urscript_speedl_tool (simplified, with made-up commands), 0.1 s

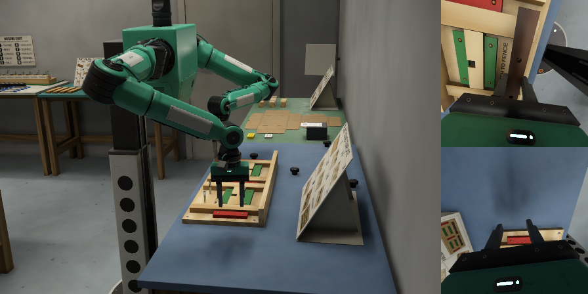R 12 566 1323, 0 100 -1, -100 1 6, 52. L -19 589 1857, 0 100 0, -98 0 19, 31. Base. Camera 681, -1 29 96, 100 3 0

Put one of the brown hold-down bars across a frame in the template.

right: speedl(in_tool([-0.018, -0.002, -0.007, 0.00, 0.00, 0.00]), a=5)
right: rq_move(135)
left: speedl(in_tool([-0.018, -0.007, 0.000, 0.00, 0.00, 0.00]), a=5)
left: rq_move(213)
set_base([0.000, 0.000, 0.00])
